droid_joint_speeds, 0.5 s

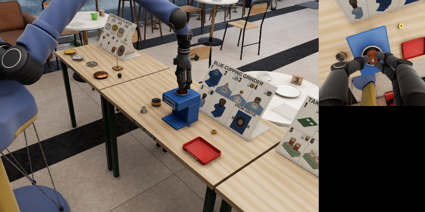R joints 131 11 110 103 49 33 -69, 525 -796 995, -2 -3 -100, -78 -63 4, 15, tips 0 -19 176, 15 20 178, -15 18 177. Torso joints 589. Base. Camera -725 -1130 1683, 79 29 -53, 36 -93 2

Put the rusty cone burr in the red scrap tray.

[0.12, 0.03, -0.13, -0.04, 0.04, 0.14, -0.02, 1.00, 0.000, 0.006, -0.003, 0.000, -0.006, -0.002, 0.000, -0.002, 0.000, 0.000, 0.000, 0.000, 0.000]
